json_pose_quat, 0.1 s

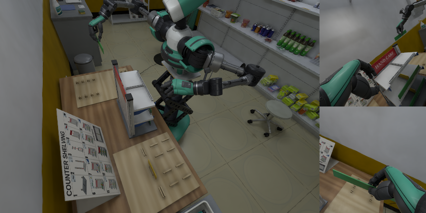R 503 -223 1124, 10 27 -96, 100 -3 9, 0, tips 14 40 124, 23 53 125, 6 54 125, -10 43 56, -22 42 51. L 302 348 1098, 34 -40 -85, -75 43 -51, 28, tips 15 -25 125, 24 -68 126, 6 -69 126, -10 -40 66, -21 -39 60. Base. Camera 602 772 1582, -35 -56 -75, -89 44 9
{"right": {"position": [0.503, -0.223, 1.124], "rotation": [0.064, -0.706, -0.693, -0.132], "gripper": 0.000, "thumb": [0.014, 0.040, 0.124], "index": [0.023, 0.053, 0.125], "middle": [0.006, 0.054, 0.125], "ring": [-0.010, 0.043, 0.056], "little": [-0.022, 0.042, 0.051]}, "left": {"position": [0.302, 0.348, 1.098], "rotation": [0.056, -0.461, 0.843, -0.271], "gripper": 0.028, "thumb": [0.015, -0.025, 0.125], "index": [0.024, -0.068, 0.126], "middle": [0.006, -0.069, 0.126], "ring": [-0.010, -0.040, 0.066], "little": [-0.021, -0.039, 0.060]}, "base": [0.000, 0.000, 0.000]}

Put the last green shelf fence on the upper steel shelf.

{"right": {"position": [0.483, -0.175, 1.160], "rotation": [0.065, -0.705, -0.694, -0.131], "thumb": [0.015, 0.057, 0.118], "index": [0.021, 0.043, 0.122], "middle": [0.005, 0.046, 0.121], "ring": [-0.010, 0.043, 0.055], "little": [-0.021, 0.041, 0.051]}, "left": {"ring": [-0.010, -0.041, 0.065]}}
